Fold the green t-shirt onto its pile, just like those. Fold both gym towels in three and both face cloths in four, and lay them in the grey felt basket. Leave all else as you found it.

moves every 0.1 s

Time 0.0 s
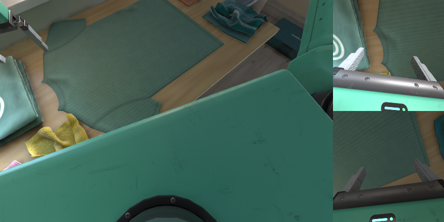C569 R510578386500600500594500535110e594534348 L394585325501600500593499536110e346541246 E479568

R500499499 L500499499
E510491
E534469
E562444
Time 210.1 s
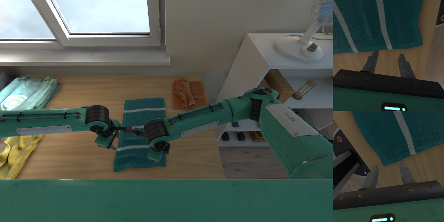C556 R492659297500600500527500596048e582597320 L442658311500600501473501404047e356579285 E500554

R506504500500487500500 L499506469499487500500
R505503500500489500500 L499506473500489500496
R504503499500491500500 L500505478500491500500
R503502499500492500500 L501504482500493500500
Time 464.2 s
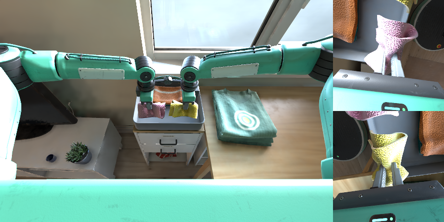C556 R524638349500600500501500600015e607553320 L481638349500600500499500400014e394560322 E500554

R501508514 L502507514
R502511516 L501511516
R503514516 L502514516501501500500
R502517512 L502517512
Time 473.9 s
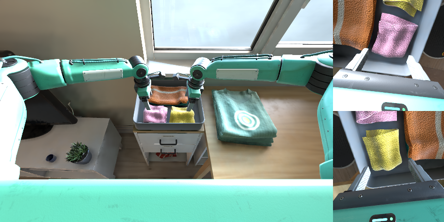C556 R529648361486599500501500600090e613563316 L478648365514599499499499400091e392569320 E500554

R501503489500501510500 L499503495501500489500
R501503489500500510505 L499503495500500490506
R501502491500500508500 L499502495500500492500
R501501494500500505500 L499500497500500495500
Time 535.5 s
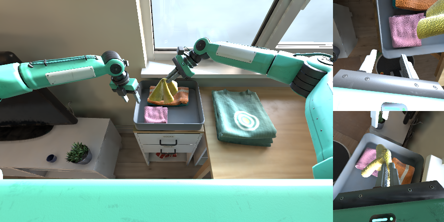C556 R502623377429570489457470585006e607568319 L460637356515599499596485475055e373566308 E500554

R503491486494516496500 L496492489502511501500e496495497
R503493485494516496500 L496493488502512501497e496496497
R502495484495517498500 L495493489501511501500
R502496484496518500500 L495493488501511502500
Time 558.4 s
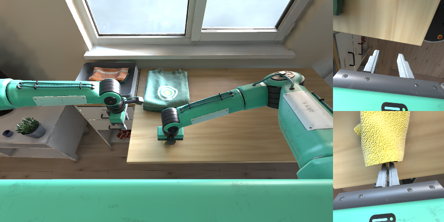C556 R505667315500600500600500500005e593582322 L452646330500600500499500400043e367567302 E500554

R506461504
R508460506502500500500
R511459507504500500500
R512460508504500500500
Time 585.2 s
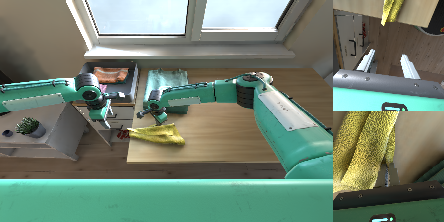C556 R490678348500600500438500579006e572586326 L435641331500600500500500400061e355566288 E500554

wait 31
R501503498
hold
R501502498
hold
hold
hold
hold
hold
hold
hold
hold
hold
R501503498
hold
R501502498
hold
hold
hold
hold
hold
hold
hold
R501501498 L501499499500500499500
R501498498 L501497500500500499503
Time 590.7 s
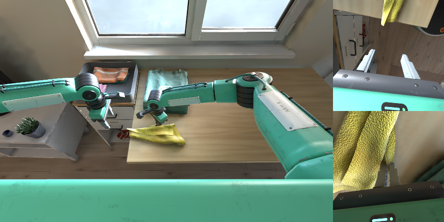C556 R490678348500600500438500579006e572586326 L435641331500600500500500400061e355566288 E500554

R501494498 L502495500500500498500
R502488498 L503494500500500497505
R502483497 L504492499500500496500
R501479497 L505490499500500496504
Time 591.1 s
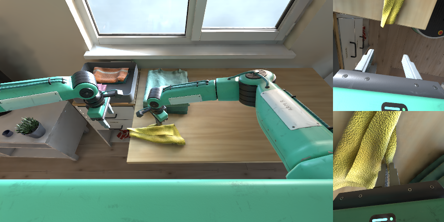C556 R490674347500600500439500579006e574584326 L436639331505600500500500400066e354566286 E500554

R502474497 L505489500500500494500
R503470496 L506488500500500493505
R503468495500501500500e507482503 L506487500500500493500
R504466494500503500500e507479503 L507486500500500492505
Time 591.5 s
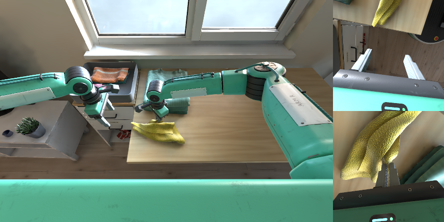C556 R491663346500600500439500579006e577577327 L438634332513599500500500400075e352565283 E500554

R506465494500505500500 L506486500500500491500
R508466492500506500500 L506486500500500491505
R510467491500507500500 L506487500500500491500
R512466491500507500500 L506487500500500491504
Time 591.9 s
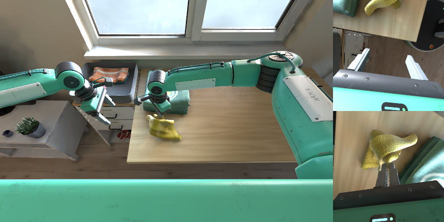C556 R494647343500600500446499584005e583569328 L441628332528596500500500400085e350564279 E500554

R514467490500507500500 L505488500500500491500
R514466490500507500500e515481498 L505488500500500491505
R514467490499507500500e512478498 L505488500500500491500
R513466491500507500500e513481497 L505487500500500491503
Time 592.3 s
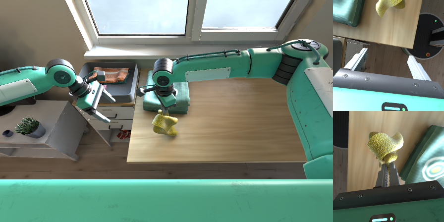C556 R499632339500600500456500590005e590559327 L442623333542591500500500400094e347564275 E500554

R513466493501508500500e513483496 L505488500500500492500e499500496
R513466494501508500500 L505489500500500492503e497499494
R512466494503508501500 L506489500501500491500e497498494
R512466494504509501500 L506489500501500491500
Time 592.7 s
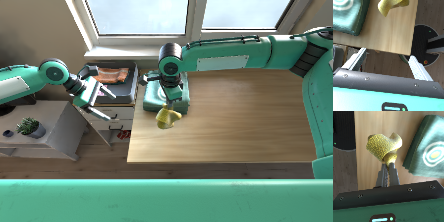C556 R504617336499600503467497594005e597551324 L444618333553585500500500400100e346563272 E500554

R511466495505510501500 L507489500500500491500
R511466496505510501500 L508490500500500491503
R512466496505509501500 L509490500500500491500
R512466496505509501500e511477492 L509490500500500491500
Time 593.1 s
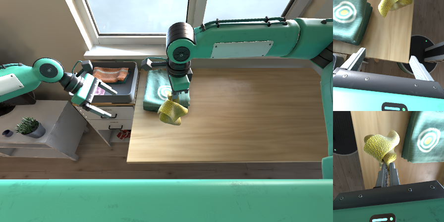C556 R509601335499599511482489598005e603543321 L447613334564576500500500400103e345563270 E500554

R511468496504509501500 L509491500500500492500
R510471496504508500500 L508492501500500493500
R508475497504506500500 L508493501500500494500
R507479498503505501500 L507494500500500494500
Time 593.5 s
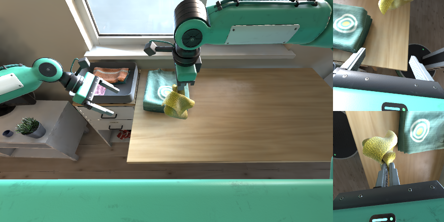C556 R513589334499598518494482598005e606535318 L450610335573569500501500400103e345565269 E500554

R507483499502505501500 L506495499500500495500
R505487498502504500500 L505496499500500497500
R503491498501502500500 L504497499500500498500
R502494499501501500500 L503498499
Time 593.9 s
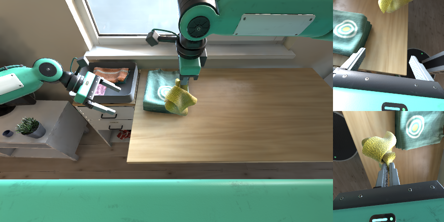C556 R515583333500598521499479598005e607531316 L452609335576565500501499400103e345565269 E500554

hold
R502499499
hold
hold
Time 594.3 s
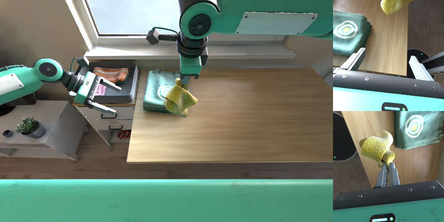C556 R515582333500598521500479598005e608531316 L453609335577564500501499400103e345565269 E500554

hold
hold
hold
hold
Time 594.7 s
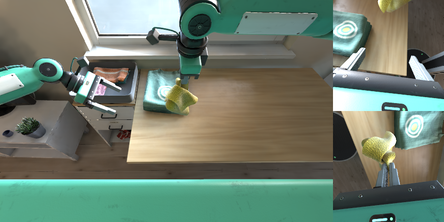C556 R515582333500598521500479598005e608531316 L453609335577564500501499400103e345565269 E500554

hold
hold
hold
hold
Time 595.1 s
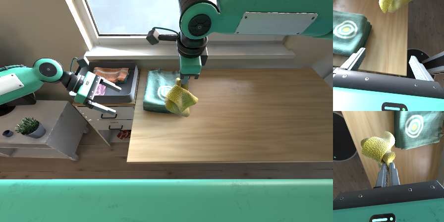C556 R515582333500598521500479598005e608531316 L453609335576564500501499400103e345565269 E500554

hold
hold
hold
hold
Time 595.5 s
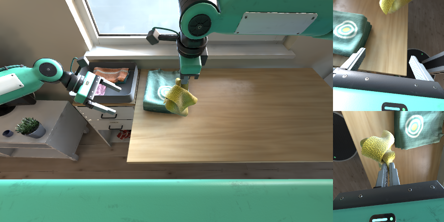C556 R515582333500598521500479598005e608531316 L453609335576564500501499400103e345565269 E500554

hold
hold
hold
hold
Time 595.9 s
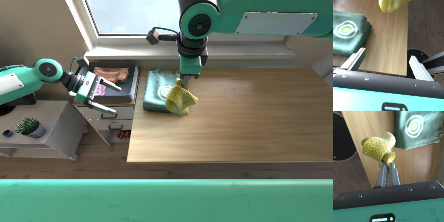C556 R515582333500598521500479598005e608531316 L453609335576564500501499400103e345565269 E500554

hold
hold
hold
hold
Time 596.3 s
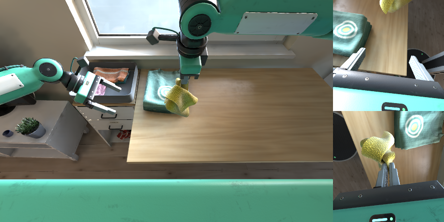C556 R515582333500598521500479598005e608531316 L453609335576564500501499400103e345565269 E500554

hold
hold
hold
hold
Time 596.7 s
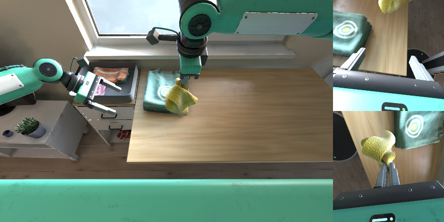C556 R515582333500598521500479598005e608531316 L453609335576564500501499400103e345565269 E500554

R501470499
R501446499e498473492
R500460497
R500497497
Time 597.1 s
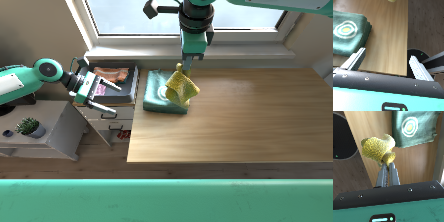C556 R515568333500598521500479598005e607523314 L453609335577564500500500400103e345565270 E500554

R502566501500501500500
R502606502e503554515
R502520500e501509502
R501424497e500461489
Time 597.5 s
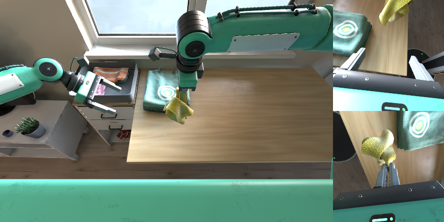C556 R515589334500598520501480598005e607534316 L452609335576565500501499400103e345565268 E500554

R500481494e500492498 L499497495501500499500
R500574495e501541511
R502517502e500511503
R502425502e499463490
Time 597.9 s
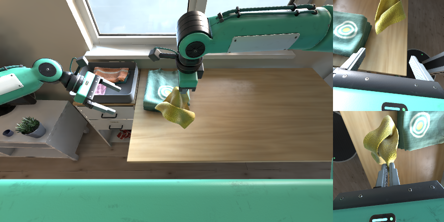C556 R515589334500598521500479598005e608534317 L452609335577564500501500400103e345565269 E500554

R500482496e500491498 L501498497
R500573494e502538510
R502516499e502509502
R502417501e498460489
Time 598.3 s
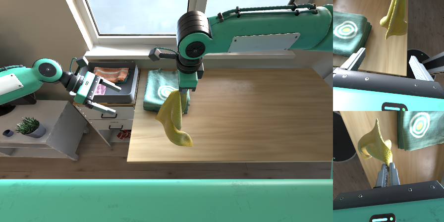C556 R515589334500598521500479598005e608534316 L452609335577564500501500400103e345565269 E500554

R500433496e499468491
R500502493e500503501
R501530498e502516505
R502526502
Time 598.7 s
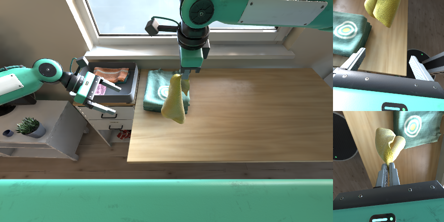C556 R515577334500598521500479598005e608529316 L452609335577564500501500400103e345566270 E500554

R502514500
hold
hold
hold
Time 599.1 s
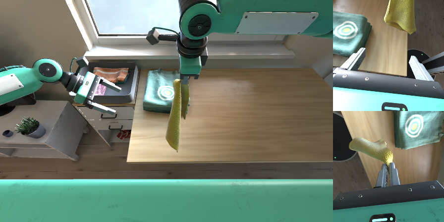C556 R515582333500598521500479598005e608530316 L452609335577564500501500400103e345565269 E500554

hold
hold
hold
hold
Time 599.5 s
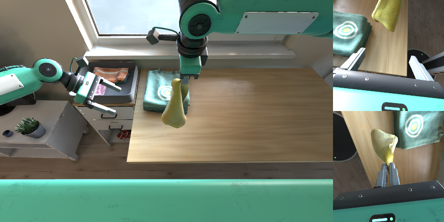C556 R515582333500598521500479598005e608530316 L452609335577564500501500400103e345565269 E500554

hold
hold
hold
hold
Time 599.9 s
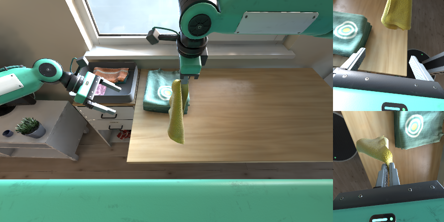C556 R515582333500598521500479598005e608530316 L452609335577564500501500400103e345565269 E500554

hold
hold
hold
hold
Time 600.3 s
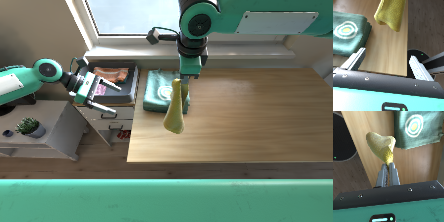C556 R515582333500598521500479598005e608530316 L452609335577564500501500400103e345565269 E500554

hold
hold
hold
hold
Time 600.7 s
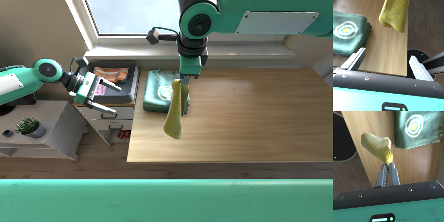C556 R515582333500598521500479598005e608530316 L452609335577564500501500400103e345565269 E500554

hold
hold
hold
hold
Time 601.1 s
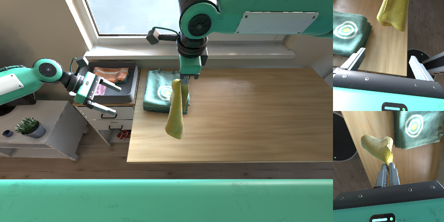C556 R515582333500598521500479598005e608530316 L452609335577564500501500400103e345565269 E500554

hold
hold
hold
hold
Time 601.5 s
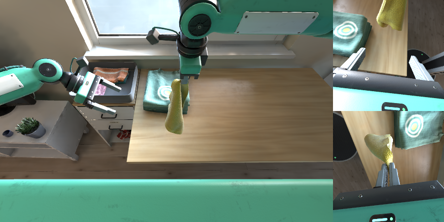C556 R515582333500598521500479598005e608530316 L452609335577564500501500400103e345565269 E500554

hold
hold
hold
hold
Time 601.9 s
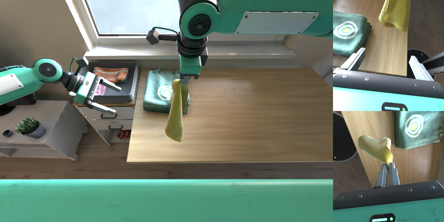C556 R515582333500598521500479598005e608530316 L452609335577564500501500400103e345565269 E500554

hold
hold
hold
hold
